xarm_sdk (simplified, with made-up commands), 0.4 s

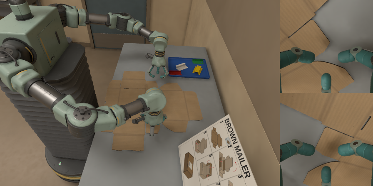R 595 -190 54, 0 14 -99, 2 99 14, 43, tips 0 -30 133, 26 15 133, -26 15 133. L 608 196 54, -1 -14 -99, 3 99 -14, 43, tips 0 30 133, 25 -15 132, -25 -15 132. Base. Camera 582 -693 802, -7 70 -72, 99 10 0
right.set_servo_cartesian([595.1, -190.4, 54.4, 172.1, -0.1, 178.6])
right.set_gripper_position(260)
right.move_thumb(0.0, -29.9, 132.9)
right.move_index(25.7, 14.8, 132.6)
right.move_middle(-25.7, 14.8, 132.6)
left.set_servo_cartesian([607.7, 195.7, 54.2, -172.1, -0.1, 178.2])
left.set_gripper_position(257)
left.move_thumb(0.0, 29.7, 132.9)
left.move_index(25.4, -14.8, 132.4)
left.move_middle(-25.3, -14.8, 132.4)
base.move(0.0, 0.0, 0.0)

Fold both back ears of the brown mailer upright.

right.set_servo_cartesian([593.0, -189.4, 19.8, 172.0, -0.1, 183.9])
right.set_gripper_position(262)
right.move_thumb(0.0, -29.7, 133.5)
right.move_index(25.7, 14.9, 132.1)
right.move_middle(-25.7, 14.9, 132.1)
left.set_servo_cartesian([570.8, 187.6, 19.6, -172.1, -0.1, 183.4])
left.set_gripper_position(259)
left.move_thumb(0.0, 29.5, 132.8)
left.move_index(26.0, -14.8, 132.8)
left.move_middle(-26.0, -14.8, 132.8)
